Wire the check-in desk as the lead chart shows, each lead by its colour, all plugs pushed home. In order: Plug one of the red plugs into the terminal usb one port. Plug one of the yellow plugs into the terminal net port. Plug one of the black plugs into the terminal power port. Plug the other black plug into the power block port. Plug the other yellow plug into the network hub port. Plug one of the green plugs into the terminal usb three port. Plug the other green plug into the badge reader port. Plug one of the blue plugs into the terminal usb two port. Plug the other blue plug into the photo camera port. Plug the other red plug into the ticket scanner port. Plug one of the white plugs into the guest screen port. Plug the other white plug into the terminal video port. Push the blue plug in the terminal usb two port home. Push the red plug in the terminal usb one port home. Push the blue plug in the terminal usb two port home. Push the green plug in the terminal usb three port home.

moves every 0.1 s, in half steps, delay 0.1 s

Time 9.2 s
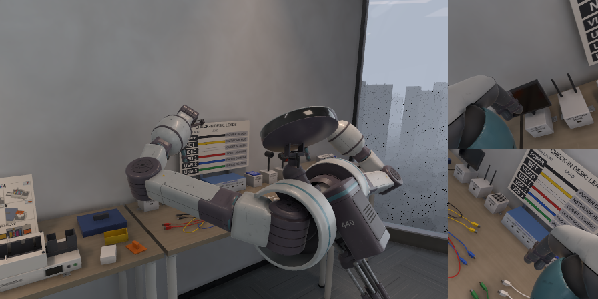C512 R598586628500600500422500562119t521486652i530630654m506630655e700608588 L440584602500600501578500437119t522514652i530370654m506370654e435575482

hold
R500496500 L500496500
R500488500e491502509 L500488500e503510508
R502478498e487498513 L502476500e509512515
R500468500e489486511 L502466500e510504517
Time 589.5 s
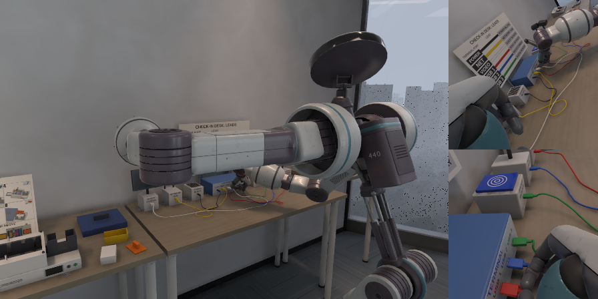C512 R520654693449576540583531546000t524547633i528567635m509554587e624625607 L436590540500598518469517406009t524462633i526420635m509446593e468539404

R493502511i501492496m500500499
R491502511t502508496
R489502513i502491496m500500498
R498504502500500500500t502509496
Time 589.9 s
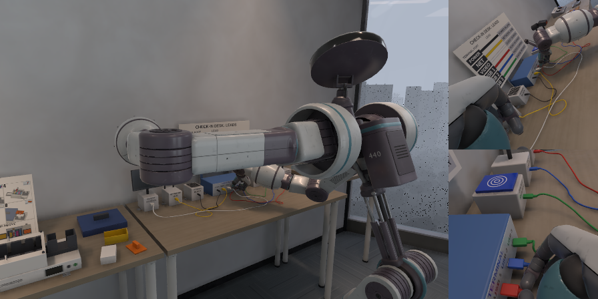C512 R520654693449576540583531546000t524547633i528567635m509554586e624625607 L436590540500598518469517407009t524462633i526420635m509446593e468539404

R498502502i502490496
Rt502510495i502490495
Ri502489494m500501499
Rt501511494
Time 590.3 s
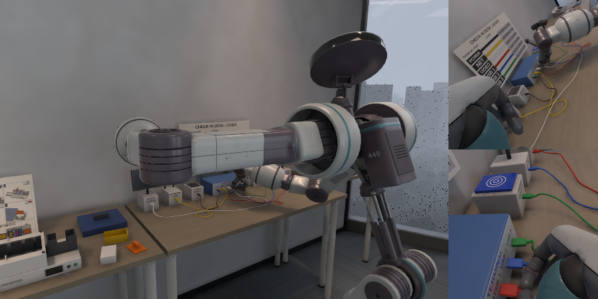C512 R521654693449576540583531546000t525547633i529567636m509554585e624625607 L436591540500598518469517406009t524462633i526420635m509446593e468539404

Rt501512494i500488493
Rm500500499
R494502501t502510495i501490494m500499500
R496502498t502502497i501499497m500499504
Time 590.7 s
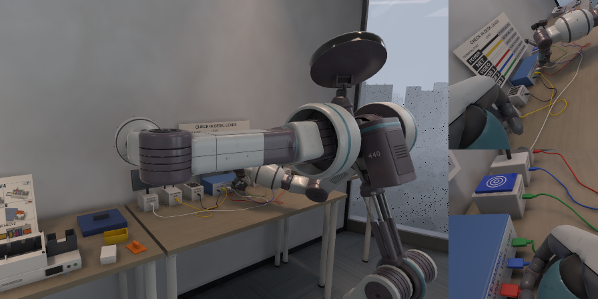C512 R521654693449576540583531546000t523547633i527567635m509555584e624625607 L436591540500598518469517406009t524462633i526420635m509446593e468539404

R498502496t501495500i499507499m500499505
R499502494t501492501i499510500m500500508
R501498492t500492501i498510501
R503494492i499508501m500500503
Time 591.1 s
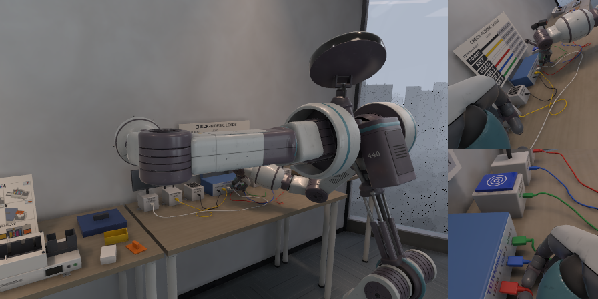C512 R520654692449576540583531546001t525542633i527574634m509554591e624625607 L436591540500598518469517406009t524462633i526420635m509446593e468539404

R503490494t500499500i499506501m500501501
R502488496
R504480498i500499500
R508468501i500497500
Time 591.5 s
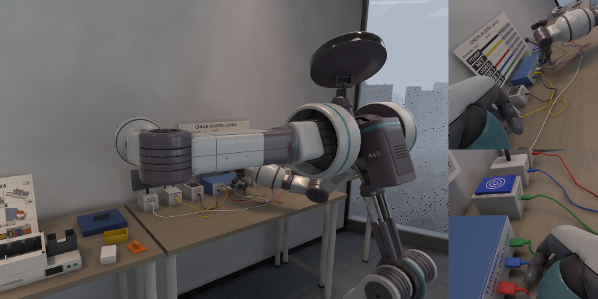C512 R521652691449576540583531546008t524540633i526581636m509555593e625626607 L436591540500598518469517406009t524462633i526420635m509446593e468539404

R517468508500502498500
R530478521503504494500i500498500e514488518
R532490525503504494500
R526500525
